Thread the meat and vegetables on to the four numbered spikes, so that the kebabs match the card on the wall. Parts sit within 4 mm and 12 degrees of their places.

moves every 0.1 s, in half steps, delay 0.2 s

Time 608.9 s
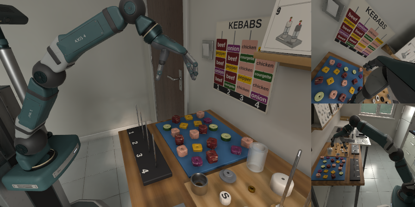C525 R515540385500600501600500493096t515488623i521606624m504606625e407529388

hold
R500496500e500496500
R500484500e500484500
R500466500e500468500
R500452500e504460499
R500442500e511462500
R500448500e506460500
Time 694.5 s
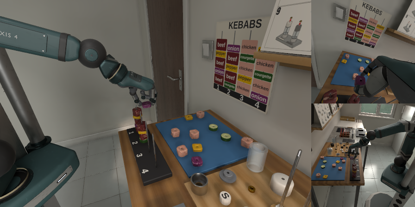C525 R486560382504594534600499492017t515524624i515568625m507545564e375489335

hold
hold
hold
R503502499
R503506499
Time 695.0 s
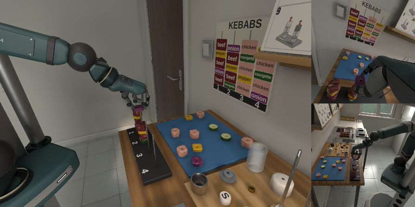C525 R482562380503594533600500492017t515524624i515568625m507545564e371489333

R503512499
R503518499
R501524498
R500530500
R500538500
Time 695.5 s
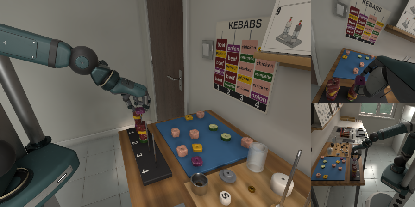C525 R482565379503594533600500492017t515524624i515568625m507545564e372489333

R500542500
R500538500
R498528499
R498514499
hold
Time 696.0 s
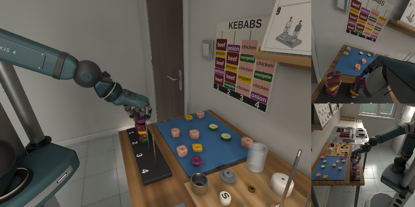C525 R482574380503594533600500492017t515524624i515568625m507545564e375489335

hold
hold
R500502500t500503499i500497499
Rt500501500i500499500
Rt500498500i500502500
R500494500t500496500i500504500
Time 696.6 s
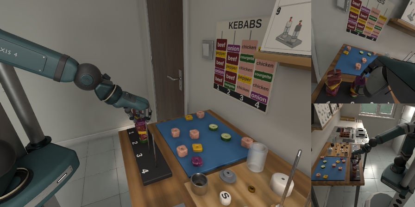C525 R482576379503594533600500492018t515524624i515569625m507545564e376489335

R500480500t500493500i500508500m500499503
R502462501t500495500m500499506
R502438501i500503500m500499507
R511426506m500500506
R540448525500498500500m500500504
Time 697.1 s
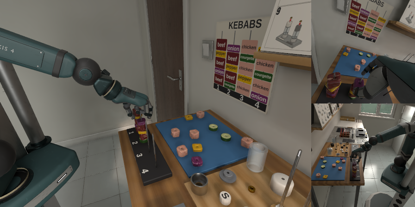C525 R482571380503594533600500492027t515517624i515576626m507543568e375489334

R572482547500496500500
R592514558500494500500
R589528559500494500500m500500501
R586534556
R586536556501496498500
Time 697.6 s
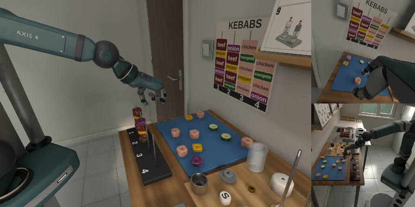C525 R497564389501594533600500495028t515517624i515576626m506543573e385489338

R588540557501496498500
R586542556
R587546554501498498500
R585548553501498498500
R583548553501498498500
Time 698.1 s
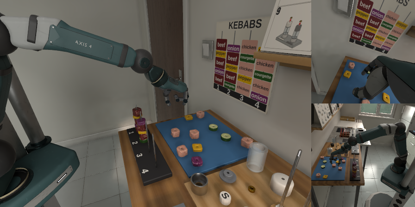C525 R519573403500594533600501498028t515517624i515576626m506543574e410496349

R583548553501498498500
R576546548501498498500
R564544542
R546536531
R533528520501500498500
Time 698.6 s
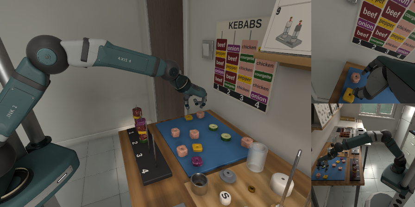C525 R540585416499594533600501501028t515517624i515576626m506543574e432511359

R518516510501500498500
hold
hold
hold
R499522497t500505500i500494500
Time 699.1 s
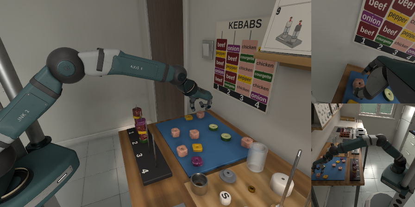C525 R545590420499594533600500501028t515517624i515576626m506543574e439520363

R499540496
R501534496t500505500i500494500
R501514498t500504500i500494500
Rt500504500i500494500
Rt500501500i500497500
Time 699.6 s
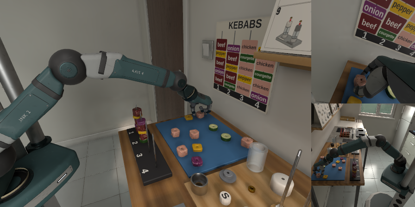C525 R545596420500594533600500501020t515522624i515570626m507543574e440521363

Rt500505499i501494498m500500498
Rt500506499m500500497
Rt500509498i501492498m500500497
Rm500500497
R499496497m500500497
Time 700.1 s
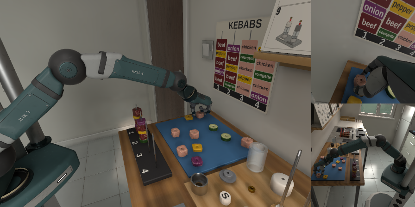C525 R545596419500594533600500501018t515522624i515567625m507543572e440521363

R488478487t501507499m500500497
R473458474500502500500
R453444454500504500500m500500497
R439442440500506500500
R429440430500506500500
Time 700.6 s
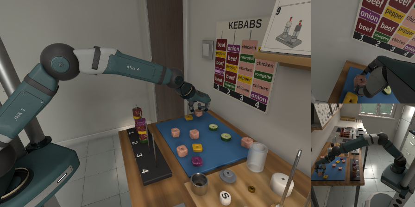C525 R540589414500594533600500499017t515523624i515567625m507543567e434513360

R428442428499506502500m500501498
R427446425499508502500
R424448426499508502500
R425450425499508502500
R425450425499508502500
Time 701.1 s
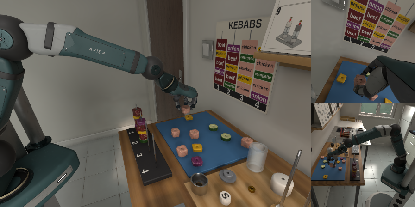C525 R524576398503594534600500494018t516523624i515567625m507544564e418500351

R425454425499508502500
R424454422499510502500
R424458422499512502500
R424462422499512502500
R429472426497512501500
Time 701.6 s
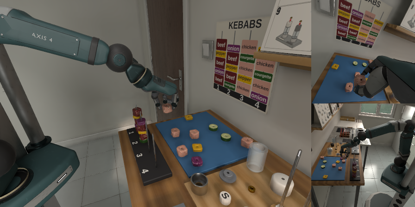C525 R504564379505594534599500485018t516523624i515567625m507544564e394490340

R436482435497510501500
R453500452499508502500
R472512467499506502500
R489512483
R496506492
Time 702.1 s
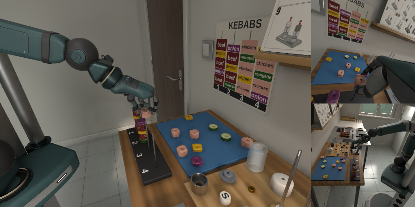C525 R489560364508594533597500476018t516523624i515567625m507544564e372489335

hold
hold
R503502497500500500500
R504506495
R501512496500502500500
R499520497
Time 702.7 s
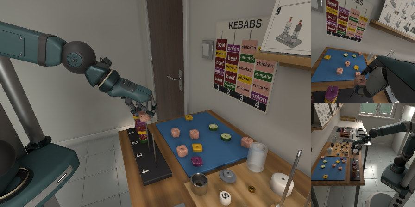C525 R488561362508594532597500475018t516523624i515567625m507544564e371489335

R500528500
R500538500
R500552500
R498568499
R500578500t499508499
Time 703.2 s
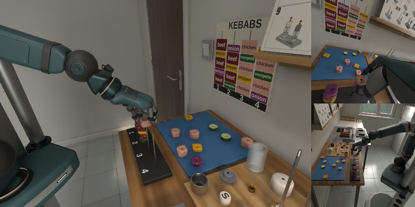C525 R488567362508594532597500475018t516523624i515567625m507544564e373489335

R500580500
R500574500
R500566500
R500552500
R501536498
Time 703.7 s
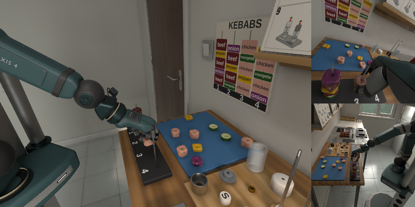C525 R488586362508594532597500475018t515523625i515567625m507544564e382489337

R499518497
hold
hold
R500500500
Rt500505499i500495499
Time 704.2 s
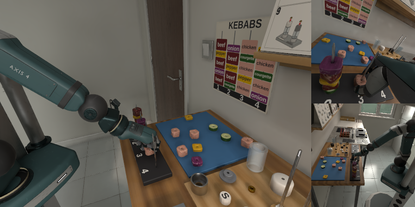C525 R488594362508594532597500475018t515523625i515567625m507544564e388490337

Rt500502500i500498500
R500502500t500499500i500501500
R500500500t500497500i500503500
R500496500t500495500i500505500
R500480500t500494500i500508500m500499504
R498460499t500497500i500505500m500499507
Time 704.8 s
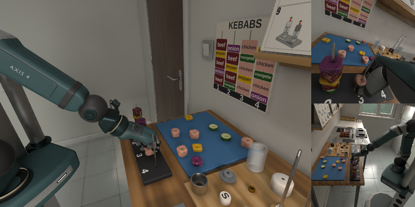C525 R488594362508594532597500475020t515521625i515569626m507544564e388490337

R498436499m500499507
R500418500m500500505
R502402501m499500503
R505398504500498500500
R520416526500494500500m500500501
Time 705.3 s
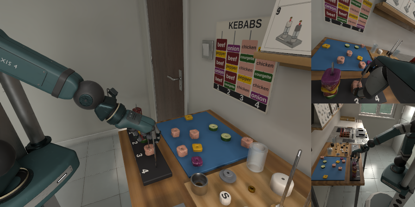C525 R488582361508594532597500475027t515517625i515576626m507543572e380489336

R541444553500488500500
R559482574500486500500
R565508585500484500500
R566524589500486500500
R566530589503486499500
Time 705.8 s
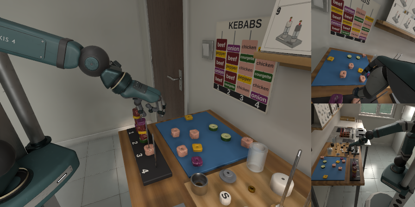C525 R495565370506594532598500481028t515517625i515576626m506543574e381489336

R566536589503488499500
R563540586501488498500
R564544584501488498500
R562548583501490498500
R560552581503492499500
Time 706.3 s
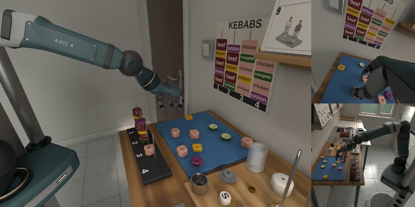C525 R512572392502594533600501493028t515517625i515576626m506543574e404493345

R557554578503492499500
R552556567501494498500
R543556558501494498500
R529550538
R516540521
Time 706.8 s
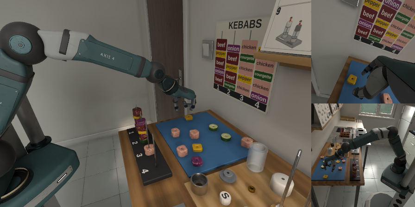C525 R527585412499594533600501501028t515517625i515576626m506543574e424505356

R506522508
R501508503
R500502500500500500500
hold
hold
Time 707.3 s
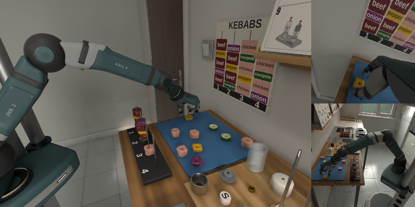C525 R531593418499594533600500503028t515517625i515576626m506543574e430510360

R498514499t500506500i500494500
R499524497
R501522498t500506500i500494500
Rt500505500i500494500
Rt500505500i500494500
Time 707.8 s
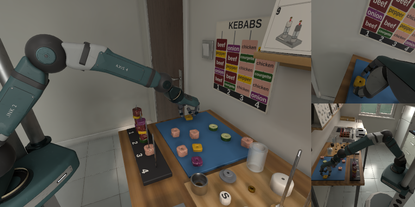C525 R531596417499594533600500503021t515521625i515572626m506543574e431511361

Rt500502499i500498499
Rt501506498i501494498m500500499
Rt501507498i501493498m500500497
hold
Rm500500497
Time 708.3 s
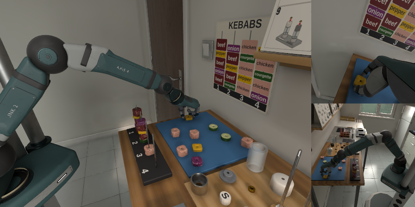C525 R531597417499594533600500503017t515524624i515568625m507543573e431511361

R499496497m500500497
R491480488t500506499m500500497
R481460476500502500500
R464446458500504500500m500500497
R452442443500506500500
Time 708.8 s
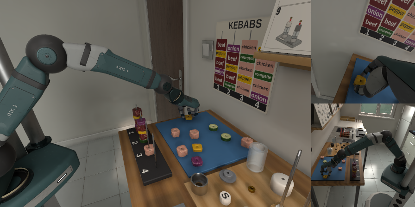C525 R531596417499594533600500503016t515525624i515568625m507543568e430510360

R448442433500508500500
R446444430500508500500m500501498
R444446429500508500500
R444448429499508502500
R443448429499508502500
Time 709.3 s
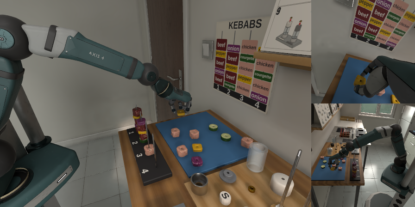C525 R520581402501594534600500497016t515525624i515568625m507544565e415498351

R441450426499510502500
R441452426499510502500
R442454424499510502500
R442458424499512502500
R440462424499512502500
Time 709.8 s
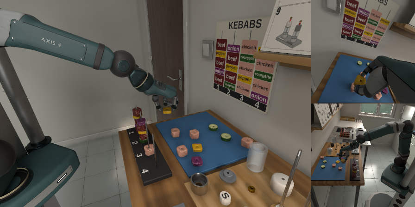C525 R505569384504594534599500489016t515525624i515568625m507544564e395491341

R445470427499512502500
R451482434498512499500
R464500451499510502500
R477514469499506502500
R491514484
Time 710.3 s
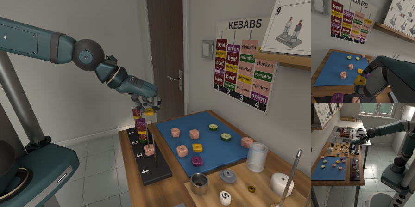C525 R491560367508594533598500478016t515525624i515568625m507544564e374489335

hold
hold
hold
R503502497
R504506495500502500500
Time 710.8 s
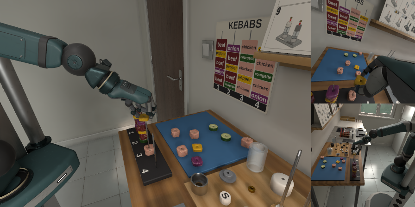C525 R488562362508594532597500476016t515525624i515568625m507544564e371489335

R504514495
R501522498
R500532500
R500542500
R500558500
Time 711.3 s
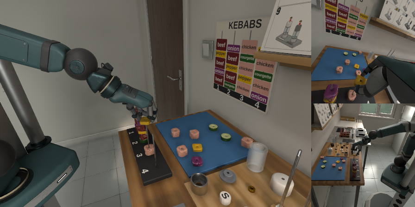C525 R488566362508594532597500475016t515525624i515568625m507544564e372489335

R500572500
R500578500
R498574499
R498558499
R501540498
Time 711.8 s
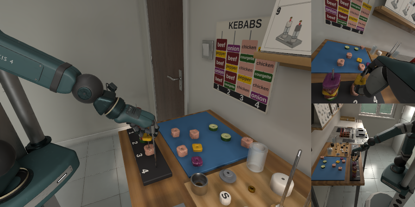C525 R488582362508594532597500475016t515525624i515567625m507544564e379489336

R501522498
hold
hold
hold
R500500500t500503499i501497499
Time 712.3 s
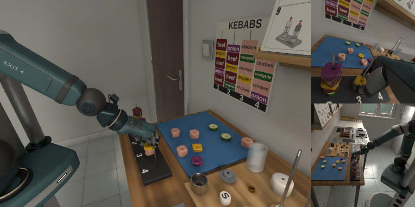C525 R488590362508594532597500475016t515525624i515567625m507544564e385489337

Rt500501500i500500501
Rt500498500i500502500
R500496500t500496500i500504500
R500482500t500493500i500507499m500500503
R500464500t500495500i500507500m500499506
R500442500i500504500m500499507
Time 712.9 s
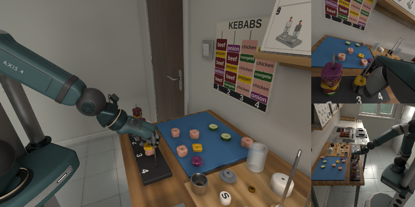C525 R488590362508594532597500475020t515522624i515570625m507544564e385489337

R500426500m500500506
R500414500
R504414506500498500500m500500502
R526456528500494500500
R552506552500490500500m500500501
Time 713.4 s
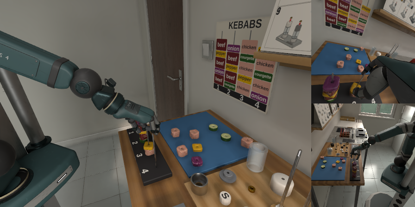C525 R488574362508594532597500475027t515517624i515576625m507544573e376489335

R565542563500488500500
R563552563500488500500
R557556561501490498500
R557558561501492498500
R553556555500492500500
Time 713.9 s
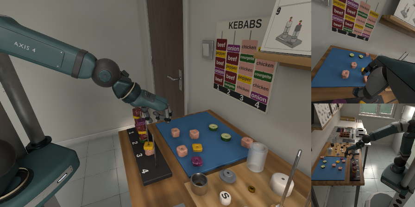C525 R500574373505594532598500483027t515517624i515576625m507544574e389490338

R543550545500494500500
R530542534501496498500
R520534522
R509518510
hold
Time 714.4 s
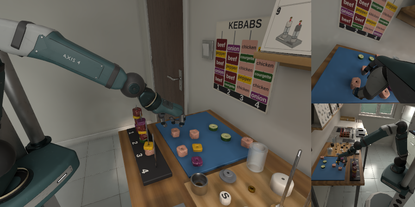C525 R512588386503594533599500489028t515517624i515576625m507544574e410495346

hold
R500500500500500500500
R500504500t500505500i500495500
R498522499
R498538499t500505500
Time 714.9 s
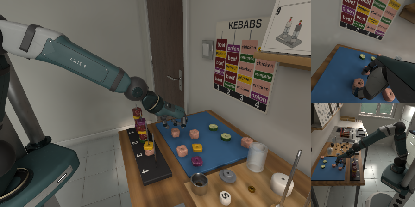C525 R513590387503594533599500489028t515517624i515576625m507544574e410496346

R500532500t500504500i500496500
R500514500t500504500i500496500
Rt500504500i500496500
Rt500501500i500499500
Rt500504499i500495499m500500499
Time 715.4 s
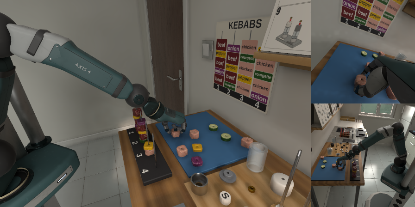C525 R513596387503594533599500489018t515523624i515570625m507544574e413497347

Rt500505499i501494499m500500497
Rt500507499i501493499
Rm500500497
R500494500i500493499m500500497
R498470499m500500497
